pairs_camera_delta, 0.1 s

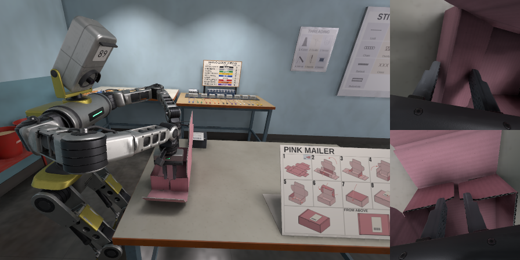R -104 191 727, -2 89 45, -100 -3 1, 26. L -98 115 938, 6 99 15, -4 15 -99, 44. Base. Camera 541, 4 -92 -39

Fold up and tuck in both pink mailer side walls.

R: position x=+0 y=+14 z=+4 rotation rx=-0.4 ry=-0.4 rz=+0.8 grip=+2 | L: position x=+2 y=+16 z=+7 rotation rx=+6.9 ry=+1.7 rz=-6.1 grip=-6 | base forward=+0 left=+0 turn_left=+0.0
